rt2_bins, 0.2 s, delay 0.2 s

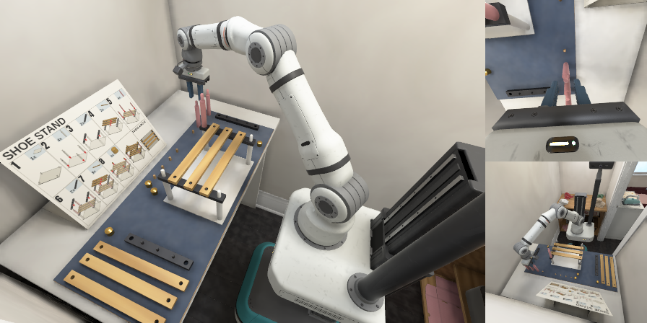R 648 -309 1030, 0 0 -100, 100 -1 0, 31. Base. Camera 198 428 1572, 20 -64 -74, -93 -35 6

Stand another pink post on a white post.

0 128 128 104 128 128 128 184 128 128 128
